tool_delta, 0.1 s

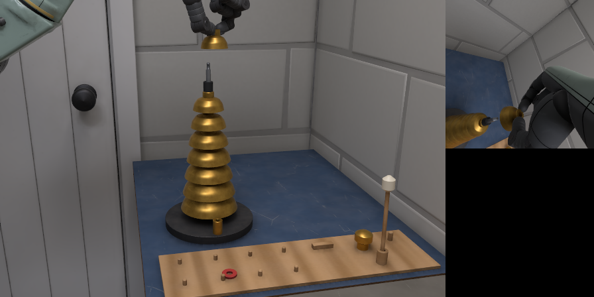R -5 71 761, 21 97 -14, 56 0 83, 4, tips 23 39 128, 24 70 130, 8 54 76, -13 52 68. Base. Camera 400, 0 32 95, 100 0 0

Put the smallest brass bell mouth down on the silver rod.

R511494510501501501496t501509495i501491495m500499501r500500500 B500500500
